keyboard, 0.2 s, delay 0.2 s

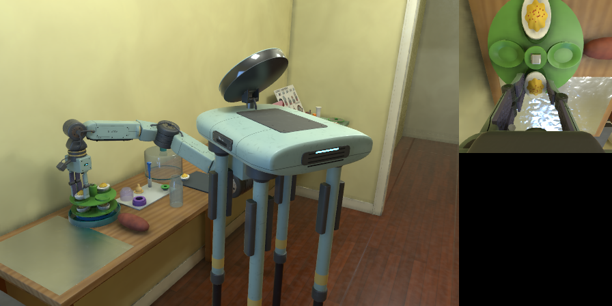R -548 631 1324, 0 100 0, 86 0 -51, 40. Base. Camera 755, 1 33 94, 100 -3 0

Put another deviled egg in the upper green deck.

> f1 z9
